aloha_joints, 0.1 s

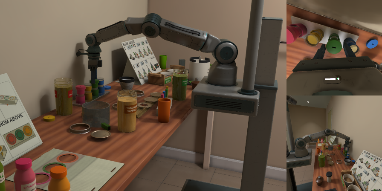R joints -18 68 -32 50 32 69 -27, 751 66 101, 0 0 -100, 32 -95 0, 60. Torso joints 556. Base. Camera -125 1772 569, 31 -91 -28, -94 -33 3
[-0.315, 1.185, -0.564, 0.874, 0.557, 1.200, -0.469, 0.54, 0.556, 0.000, 0.000, 0.000]

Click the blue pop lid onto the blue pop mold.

[-0.305, 1.155, -0.567, 0.889, 0.552, 1.210, -0.472, 0.54, 0.556, 0.000, 0.000, 0.000]
